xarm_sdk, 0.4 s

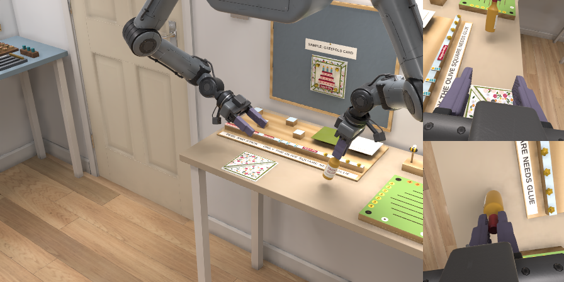R 160 -150 132, 0 32 -95, 100 0 0, 15. L 142 140 138, 0 -89 -46, -100 1 0, 60. Base. Camera -1146 -764 963, 67 57 -48, 63 -77 -4
right.set_servo_cartesian([159.7, -149.9, 132.4, -179.9, -18.5, 89.9])
right.set_gripper_position(134)
left.set_servo_cartesian([141.8, 139.8, 138.3, -179.9, -62.7, -90.4])
left.set_gripper_position(543)
base.move(0.0, 0.0, 0.0)

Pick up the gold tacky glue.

right.set_servo_cartesian([158.6, -112.8, 138.9, -180.2, -39.7, 89.8])
right.set_gripper_position(0)
left.set_servo_cartesian([153.1, 123.2, 156.9, -181.6, -86.2, -88.8])
base.move(-0.1, 0.0, 0.0)
